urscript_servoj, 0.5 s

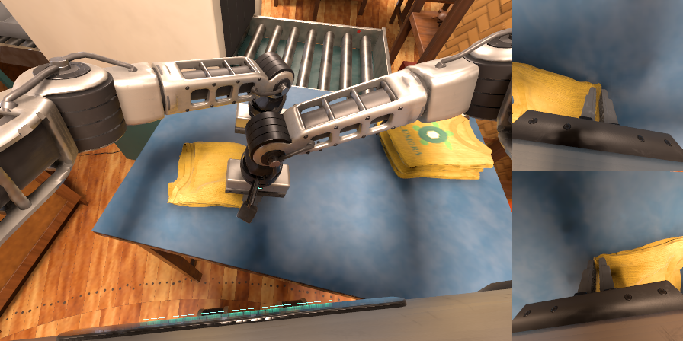R joints 78 23 -108 112 -111 66 -79, 329 -13 19, 2 15 -99, 10 98 15, 8. L joints 75 -4 -98 59 -104 85 60, 472 -35 20, 2 15 -99, -11 -98 -15, 8. Torso joints 439. Base. Head -5 57. Camera 109 -6 479, 54 -5 -84, -9 -100 0
servoj([1.3671, 0.3950, -1.8790, 1.9594, -1.9374, 1.1502, -1.3826]) # right
rq_move(237) # right
servoj([1.3089, -0.0765, -1.7021, 1.0286, -1.8201, 1.4762, 1.0475]) # left
rq_move(237) # left
set_torso([0.439])
set_base([0.000, 0.000, 0.0000])
set_head([-0.0880, 0.9960])

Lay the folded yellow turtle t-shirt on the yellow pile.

servoj([1.4120, 0.3743, -1.8342, 1.9754, -1.8718, 1.1952, -1.3740]) # right
rq_move(239) # right
servoj([1.3564, -0.0111, -1.6775, 1.1367, -1.8013, 1.5108, 1.0855]) # left
rq_move(239) # left
set_base([0.000, 0.000, 0.0004])
set_head([-0.0867, 0.9953])
